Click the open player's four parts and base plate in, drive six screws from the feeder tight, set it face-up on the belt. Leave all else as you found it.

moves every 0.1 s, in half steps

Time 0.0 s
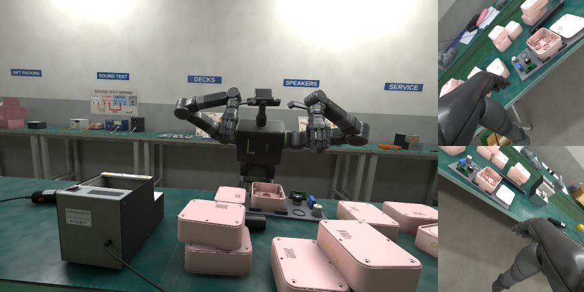C509 R516528505500600500479500402096t515488623i521606624m504606625r487607622l472604602e448499554 L593531458500600500521500598096t515512623i521394624m504394625r487393622l472396602e667518501

R500498503 L500498503
Lm500502500
Li498500500m500519499r500511501l500502501
Li496500500m500544485r500542494l502524507
Li495500500m501555462r502564467l506554496
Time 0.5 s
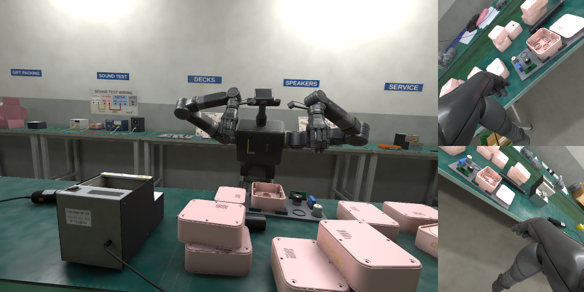C509 R516528505500600500479500402096t515488623i521606624m504606625r487607622l472604602e448499554 L593531458500600500521500598092t515512623i519394624m504415623r487409622l472402605e667518501

Lm502542456r503552448l507561468
Li498500500m502518468r502523455l504538454
Lr501503476l502512463
Lm501501494l500500483
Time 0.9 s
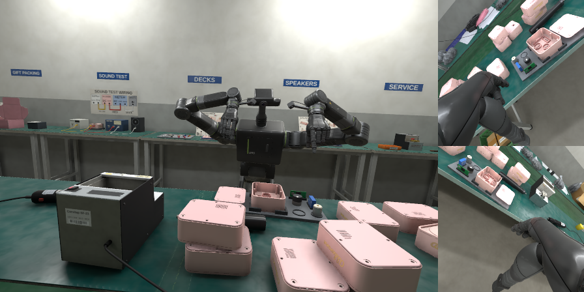C509 R516528505500600500479500402096t515488623i521606624m504606625r487607622l472604602e448499554 L593531458500600500521500598072t515512623i516395624m506456578r490460569l478461563e667518501

Lm500500496r500500497
Lr500500498 B502498499
Lm500500498 B507491497
B515482495
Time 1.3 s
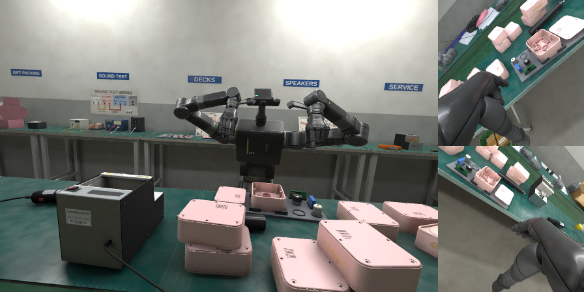C509 R514528505499600500478500402096t515488623i521606624m504606625r487607622l472604602e446499554 L591531457499600500522500598072t515512623i516395624m506456574r490460567l478461560e665518500

B523472492
B529464489
B534457487
B539452486
